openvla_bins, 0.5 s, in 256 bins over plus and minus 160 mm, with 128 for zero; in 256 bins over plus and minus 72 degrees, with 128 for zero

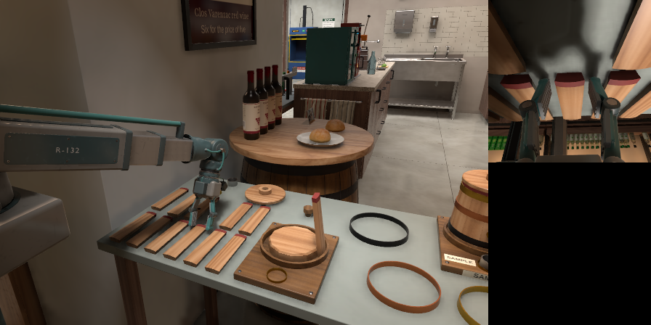R -131 185 1017, -16 99 -3, 90 14 -42, 48. Base. Camera 557, -2 -93 -36

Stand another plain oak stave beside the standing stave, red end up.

128 128 128 128 128 128 90 128 128 128
